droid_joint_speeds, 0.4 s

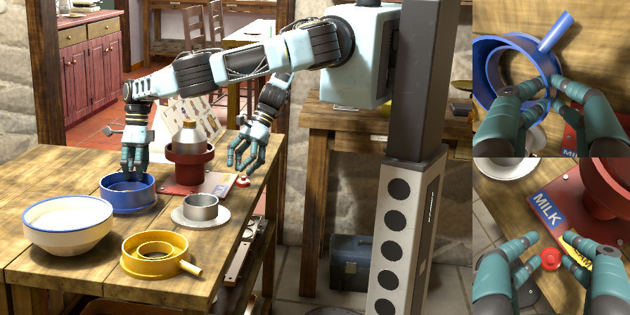R joints 82 11 -119 107 -132 36 -48, 343 120 60, 13 53 -84, 97 -24 1, 28, tips 18 -23 131, 19 22 131, -19 22 131, -19 -22 131. L joints 72 43 -91 68 -106 85 -36, 528 353 63, -12 23 -97, 43 -86 -26, 0, tips 19 5 129, 19 -7 131, -19 -7 131, -19 6 130. Torso joints 693. Base. Camera -511 1436 631, 52 -79 -33, -83 -56 2

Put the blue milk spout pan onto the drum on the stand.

[0.00, 0.00, 0.00, 0.00, 0.00, 0.00, 0.00, 0.75, 0.000, 0.000, 0.000, 0.000, 0.000, 0.000, 0.000, 0.000, 0.000, 0.000, 0.000, 0.000, 0.08, 0.06, 0.07, 0.08, 0.08, 0.18, 0.33, 1.00, 0.000, 0.000, 0.000, 0.000, 0.000, 0.000, 0.000, 0.000, 0.000, 0.000, 0.000, 0.000, 0.000, 0.000, 0.000, 0.000]
